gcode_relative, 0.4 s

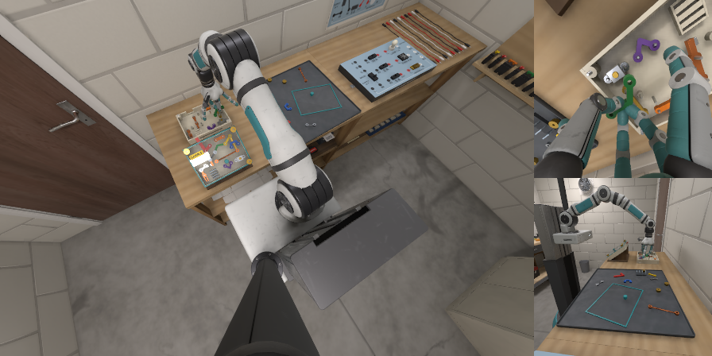R 716 28 77, -3 -3 -100, 100 -3 -3, 6, tips 0 -11 146, 89 -29 145, 7 9 146, -7 9 146, -95 -31 143. Base. Camera -8 158 825, 31 -19 -93, -51 -86 0

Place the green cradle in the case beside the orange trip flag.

G91 G1 X50.7 Y54.6 Z-8.4 A0.0 B0.2 C-9.9 S0.0
